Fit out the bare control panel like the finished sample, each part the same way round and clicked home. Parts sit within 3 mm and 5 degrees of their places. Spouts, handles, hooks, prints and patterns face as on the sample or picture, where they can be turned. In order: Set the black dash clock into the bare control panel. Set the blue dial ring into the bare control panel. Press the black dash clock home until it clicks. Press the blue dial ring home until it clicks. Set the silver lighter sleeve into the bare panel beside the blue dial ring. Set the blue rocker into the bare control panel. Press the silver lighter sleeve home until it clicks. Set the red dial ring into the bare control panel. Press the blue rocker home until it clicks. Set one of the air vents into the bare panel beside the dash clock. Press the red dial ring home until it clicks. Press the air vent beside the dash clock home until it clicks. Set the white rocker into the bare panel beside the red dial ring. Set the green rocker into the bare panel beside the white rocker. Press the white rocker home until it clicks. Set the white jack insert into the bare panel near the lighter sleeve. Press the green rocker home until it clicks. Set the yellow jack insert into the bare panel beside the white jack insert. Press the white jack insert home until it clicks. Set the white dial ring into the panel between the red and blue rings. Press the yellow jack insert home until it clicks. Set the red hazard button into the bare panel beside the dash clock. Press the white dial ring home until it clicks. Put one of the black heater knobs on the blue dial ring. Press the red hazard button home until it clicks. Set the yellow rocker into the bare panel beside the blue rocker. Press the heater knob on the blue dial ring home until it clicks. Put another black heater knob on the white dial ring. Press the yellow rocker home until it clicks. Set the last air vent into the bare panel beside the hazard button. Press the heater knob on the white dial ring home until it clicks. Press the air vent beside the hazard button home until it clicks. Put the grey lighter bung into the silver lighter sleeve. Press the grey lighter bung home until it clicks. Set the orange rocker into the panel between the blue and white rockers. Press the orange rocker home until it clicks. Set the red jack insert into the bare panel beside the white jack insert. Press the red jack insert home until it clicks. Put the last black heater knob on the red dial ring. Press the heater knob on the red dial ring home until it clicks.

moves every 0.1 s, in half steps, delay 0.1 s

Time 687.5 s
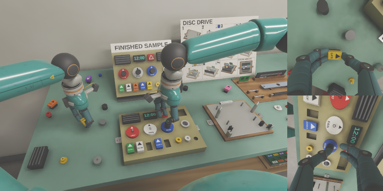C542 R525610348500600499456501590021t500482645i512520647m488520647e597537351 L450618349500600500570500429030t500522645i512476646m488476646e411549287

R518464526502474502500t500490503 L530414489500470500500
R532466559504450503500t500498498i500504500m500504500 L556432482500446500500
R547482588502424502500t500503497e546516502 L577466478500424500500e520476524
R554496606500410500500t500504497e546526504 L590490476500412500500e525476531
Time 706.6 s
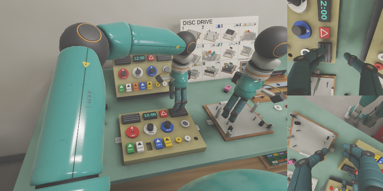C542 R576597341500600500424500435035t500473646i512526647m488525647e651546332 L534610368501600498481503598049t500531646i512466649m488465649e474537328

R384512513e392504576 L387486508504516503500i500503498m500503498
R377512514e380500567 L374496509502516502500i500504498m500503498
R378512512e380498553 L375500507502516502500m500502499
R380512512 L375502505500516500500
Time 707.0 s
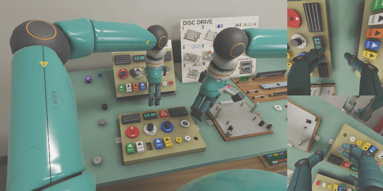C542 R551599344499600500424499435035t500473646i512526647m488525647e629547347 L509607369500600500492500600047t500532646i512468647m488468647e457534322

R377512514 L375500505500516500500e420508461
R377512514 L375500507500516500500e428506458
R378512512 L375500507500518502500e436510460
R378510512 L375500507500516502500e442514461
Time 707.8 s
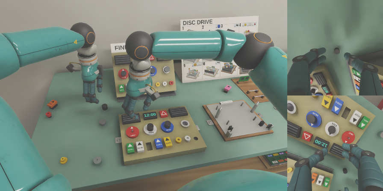C542 R498604350499600500424500435035t500473646i512526647m488525647e576549352 L455608372500600499517500599046t500532646i512469647m488469646e427539305

R382514513 L377500506500516500500
R394520513 L381500506502516500500
R408526512 L385502507502516502500e487512492
R437536509 L391508506500516502500e494514499
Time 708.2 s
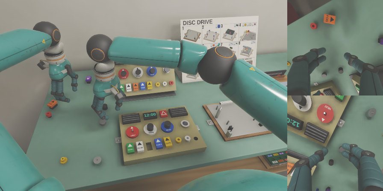C542 R474607352500600500424499435035t500473646i512526647m488525647e550554341 L429608374500600500529500596046t500532646i512469647m488469646e421543300

R464540506 L397516505500514500500e497520506
R485528505 L426532505500510500500
R495510503 L458540505502506502500
L485528503
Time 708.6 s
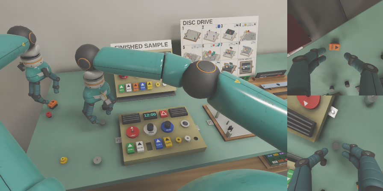C542 R467614354499600500424499435035t500473646i512526647m488525647e539559332 L410612374501600499537500593046t500532646i512469647m488469646e420547301

L496510501
L500500500
hold
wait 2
R500510502
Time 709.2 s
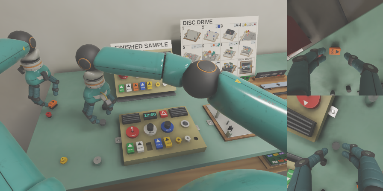C542 R467614354499600501424499435035t500473646i512526647m488525647e539559333 L409615375500600500537500593046t500532646i512469647m488469646e420549301

R498522502
R498532502
R498534502t500505500i500495500m500494500
R500530500t500506500i500494500
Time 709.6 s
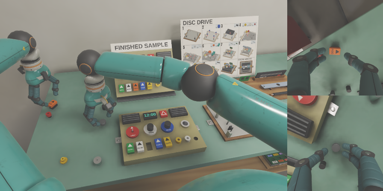C542 R467619354499600500424499435035t500473646i512526647m488525647e539561333 L409615375500600500537500593046t500532646i512469647m488469646e420549301

R500522500t500506500m500494500
Rt500506500i500494500m500493500
R500504500t500506500i500494500m500494500
Rt500506500i500494500m500493500
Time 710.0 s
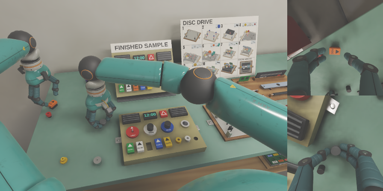C542 R467622354499600501424499435021t500480646i512519647m488518647e539564333 L409615375500600500537500593046t500532646i512469647m488469646e420549301

R500500500t500501499i500497499m500499499
Rt500505498i500497499m500495498
Rt500509496i500494497m500492496
R500496500t500511496m500491497
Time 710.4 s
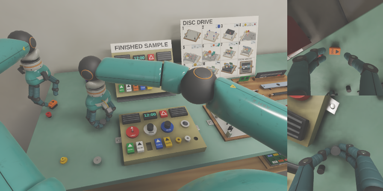C542 R467622354499600501424499435018t500481646i512517647m488516647e539564333 L409615375500600500537500593046t500532646i512469647m488469646e420549301

R502472500e502478500
R508442499e509462506
R529424499i500494498e536448525
R556422496e563446544
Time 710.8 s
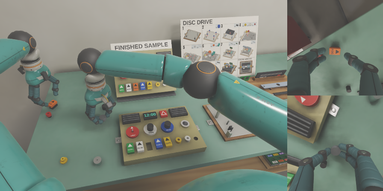C542 R468614354499600501424499435017t500482646i512517646m488516647e540560333 L409615375500600500537500593046t500532646i512469647m488469646e420549301

R584446495
R603474491t500511496i500493498m500491497
R618492491
R624496490
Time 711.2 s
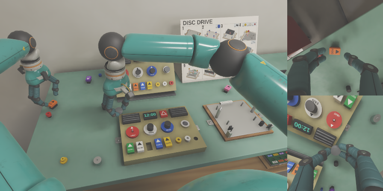C542 R487605352498600501424499435017t500482646i512517646m488516647e559551346 L409615375500600500537500593046t500532646i512469647m488469646e420549301

R626500491e621492537
R626502491e620490524
R628502489
R626502489
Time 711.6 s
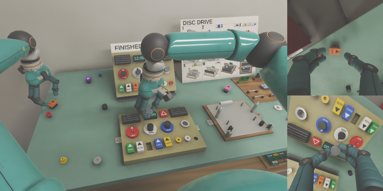C542 R514604350498600501424499435017t500482646i512517646m488516647e585549354 L409615375500600500537500593046t500532646i512469647m488469646e420549301

R624506490
R613510492e614500487
R587522494
R554534496
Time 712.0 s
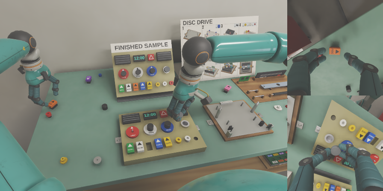C542 R539606348498600501424499435017t500482646i512517646m488516647e612550353 L409615375500600500537500593046t500532646i512469647m488469646e420549301

R525530498
hold
R500502500
hold
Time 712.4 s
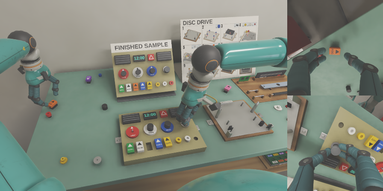C542 R544611347499600500424499435017t500482646i512517646m488516647e619552352 L409615375500600500537500593046t500532646i512469647m488469646e420549301

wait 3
L500502500
R500506500502498500500 L500506500
R500510500 L500508500
R500510500502500502500 L500510500498502500500
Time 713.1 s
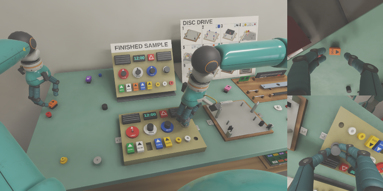C542 R544611347499600501425500434017t500482646i512517646m488516647e619553352 L409616375500600500537500593046t500532646i512469647m488469646e419549301

R498506500 L500512500
R500504500 L500512500
R500504500 L500512498
R500504500 L500512498
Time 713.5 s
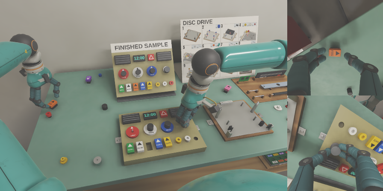C542 R544613347498600502425499434017t500482646i512517646m488516647e619554352 L409618375500600499538501592046t500532646i512469647m488469646e420550302

R500504500 L500512500
R500504500t500506498i500496499m500495498 L500512500t500495500i500505500m500505500
R500504500t500501500i500499500m500499500 L500510500
R500504500t500499500i500501500m500501500 L500510500t500495500i500505500m500505500
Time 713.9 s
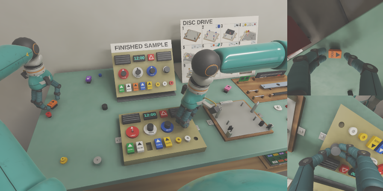C542 R544613347498600502425499434017t500482646i512517647m488516647e619554352 L409620374500600499538501592042t500530646i512471647m488471647e419551302

Rt500497500i500503500m500503500 Lt500495500i500505500m500505500
Rt500496500i500504500m500504500 Lt500495500i500505500m500505500
Ri500504500 Lt500495500i500505500m500505500
Ri500502500m500504500 Lt500500499i500502500m500501500
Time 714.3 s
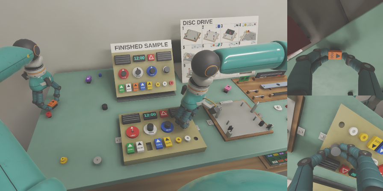C542 R544614347498600502425499434024t500478646i512520647m488520647e619554352 L409622375500600499538501592032t500525646i512476647m488476647e419552302

R500496500m500502500 Lt500496499i500503499m500502499
R500484500 Lt500492497i500505498m500505498
R500474502t500506500i500495500m500493500 Lt500489497i500507498m500507498
R500472500 Li500507498
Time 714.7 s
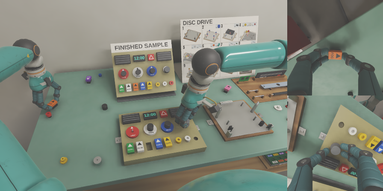C542 R544612347498600502425499434027t500477646i512521647m488522647e619554352 L409621375500600499538501592030t500524645i512477647m488477646e419552302

R500478500t500506500i500495500 Lm500507498
R500488500498500498500t500506500i500495500m500493499 Li500508498
Rt500506500i500495500m500493500
R500500498499500496500t500505500i500495500m500495500
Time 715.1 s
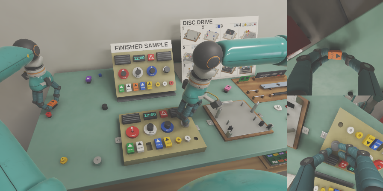C542 R544608347499600501425500434012t500485646i512515647m488513647e619551352 L409621374500600499538501592030t500523645i512477647m488477646e419552302

R500500498499500496500t500503499i500498499m500498499
R500500500i500497500
R500502500t500501500m500499500
R500504500
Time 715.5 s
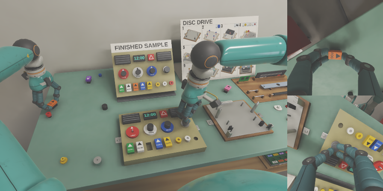C542 R544608347501600500425501434004t500489645i512511647m488510646e618551352 L409621374500600499538501592030t500523645i512477647m488477646e419552302

R500506500
R500508500
R500510500
R500514500
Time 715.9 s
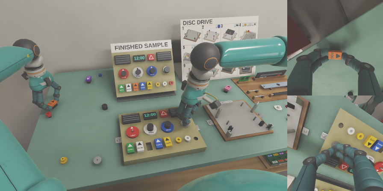C542 R544609347501600500425501434003t500489646i512510647m488509647e618552352 L409621374500600499538501592030t500523645i512477647m488477646e419552302

R500518498
R502522498
R504526499498500500500m500501500
R504532499
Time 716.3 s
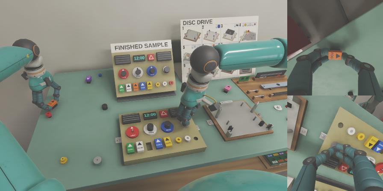C542 R544611347500600501425500434002t500490645i512509646m488508646e618553353 L409621374500600499538501592030t500523645i512477647m488477646e419552302

R504532499
R505530497
Ri500502502m500504502
hold
Rt500502499m500503501
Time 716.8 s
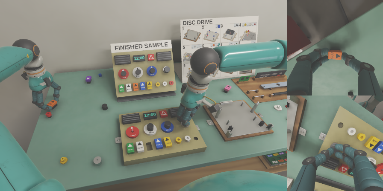C542 R544612347499600501425500434002t500489645i512508645m488507645e618554353 L409621374500600499538501592030t500523645i512477647m488477646e419552302

Rt500507497i500498500m500498500
Rt500511495i500495498m500495498
R504522499t500512495 L500492502
R502504498498500498500t500505497i500501500m500501500 L500466502
R496482497500500500500t500493501i500511503m500512503e498484498 L506438499500498500500
R495462495t500487502i500516503m500517503e499476496 L523420486500496500500
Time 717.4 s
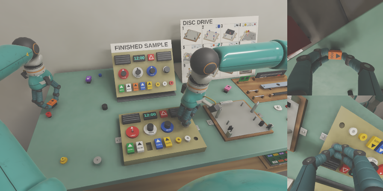C542 R544612347500600501424501435000t500492644i512505643m488504643e618554353 L409619375500600499538501592030t500523645i512477647m488477646e419551302

R502448502t500490502i500510502m500510502e503472492 L548420472500492500500
R510436514498500500500t500487501i500513501m500513501e508468489 L578446462500486500500
R519432532t500489500i500511500m500511500 L600472451500484500500
R531444552t500491500i500509500 L608492445498482500500
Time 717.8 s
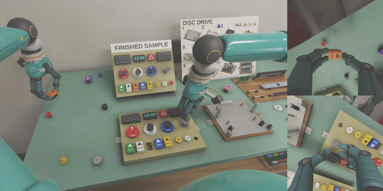C542 R544602348500600501425500434022t500480645i512519646m488519646e618548351 L419603370500600500532500595030t500523645i512477647m488477646e418543295

R540464568m500505500 L610498445498482500500e493478472
R546484580 L614502444498480498500e499478482
R550498582 L614502444500480498500
R549504578500500498500 L612502443498482498500
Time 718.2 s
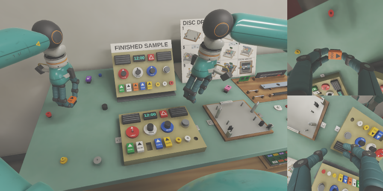C542 R552593362499600500424500434039t500471645i512528646m488528646e625546348 L442602358499600500519500598030t500523645i512477647m488477646e416538289

R540506568 L612500445498482498500
R529516550 L612502445498480498500
R519518530 L612502445500480500500e528474525
R508510514 L612500443500482500500e537468531
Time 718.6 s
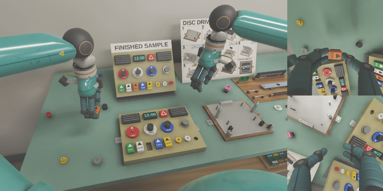C542 R561595376500600500425500434040t500471645i512528646m488528646e629549348 L466602346499600500505500600030t500523645i512477647m488477646e418535290

R501502504 L612500441498482498500e544468537
L612502443498480498500e551470542
L609504447498480498500e563468546
L599516451498482500500
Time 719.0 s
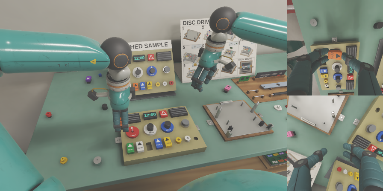C542 R562596378500600500424500434040t500471645i512528646m488528646e629550348 L491602333499600500492500600030t500523645i512477647m488477646e428528298

L583530458500486498500
L551544475500492498500
L525544488
L507526495498498498500
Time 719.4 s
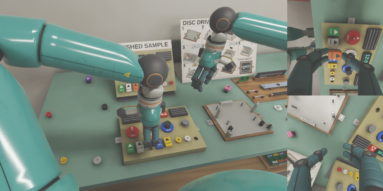C542 R563596378500600500424500434040t500471645i512528646m488528646e629550348 L508608325499600500482500598030t500523645i512477647m488477646e440524308

hold
hold
hold
hold
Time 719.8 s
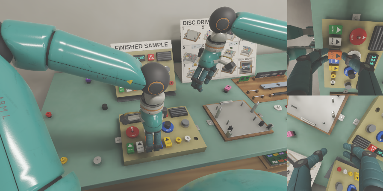C542 R562596378500600500425500434040t500471645i512528646m488528646e629550348 L509611324500600499481501598030t500523645i512477647m488477646e441526309

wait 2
L500502500
L500506500500498502500
L502510498499498504500
L502510498499498504500
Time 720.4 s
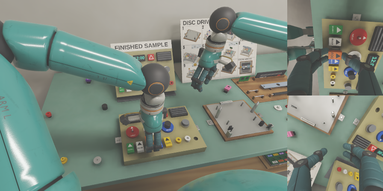C542 R562596378500600500424500434040t500471645i512528646m488528646e629550348 L509612324499600499480501598030t500523645i512477647m488477646e441526310

L500510500
L500510500
L500510500
L500510500
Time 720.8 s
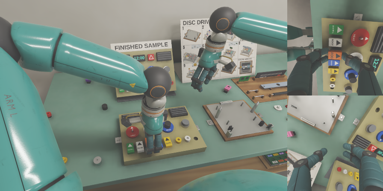C542 R562596378500600500424500434040t500471645i512528646m488528646e629550348 L509614324498600499479501598029t500523645i512477647m488477646e443527311

L500500500
hold
hold
hold
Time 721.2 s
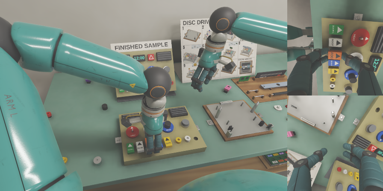C542 R562596378500600500424500434040t500471645i512528646m488528646e629550348 L509614324498600499479501598030t500523645i512477647m488477646e443527311

hold
hold
L500494500
L500486500
L500486500500502500500
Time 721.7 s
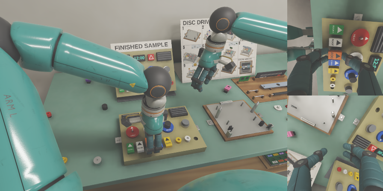C542 R562596378500600500424500434040t500471645i512528646m488528646e629550348 L509614324498600499479501598030t500523645i512477647m488477646e443527311

L500492500
L500496500498500500500
hold
hold
